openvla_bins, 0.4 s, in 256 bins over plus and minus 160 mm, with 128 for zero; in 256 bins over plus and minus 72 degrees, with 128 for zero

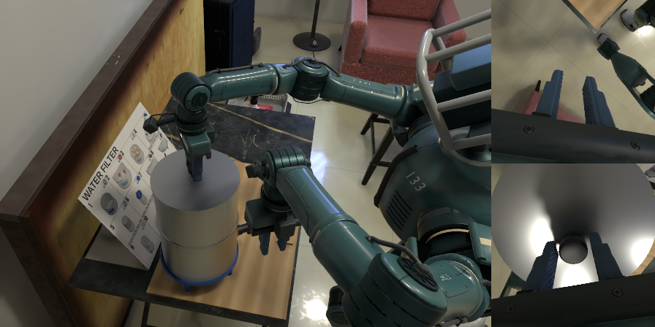R -117 12 1002, -5 73 68, -37 -65 67, 39. L 53 159 858, -5 74 67, 95 -18 26, 26. Base. Camera 1836, 3 -73 -69

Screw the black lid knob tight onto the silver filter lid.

128 128 128 128 128 128 1 128 128 128 128 128 128 60 128 128 128
